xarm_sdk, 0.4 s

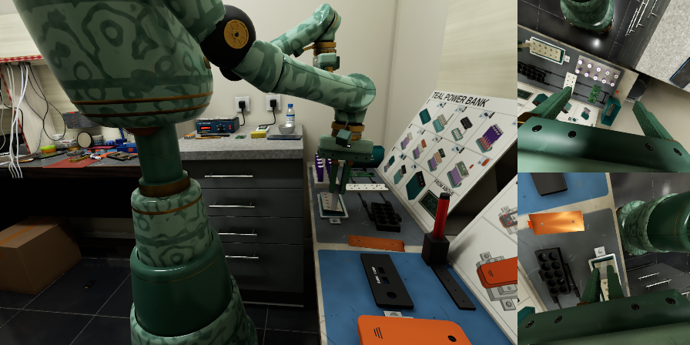R 425 -59 80, -13 -2 -99, -98 15 12, 13. L 457 241 268, 0 0 -100, 0 100 0, 110. Base. Camera 250 -648 338, -1 94 -33, 100 -1 -6
right.set_servo_cartesian([425.1, -58.9, 79.9, 173.0, -2.4, -98.4])
right.set_gripper_position(100)
left.set_servo_cartesian([456.6, 241.4, 267.8, -180.0, 0.0, 180.0])
left.set_gripper_position(850)
base.move(0.0, 0.0, 0.0)

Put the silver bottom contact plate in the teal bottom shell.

right.set_servo_cartesian([427.6, -57.3, 73.4, 173.6, -2.0, -98.4])
right.set_gripper_position(55)
base.move(0.2, 0.1, 0.0)
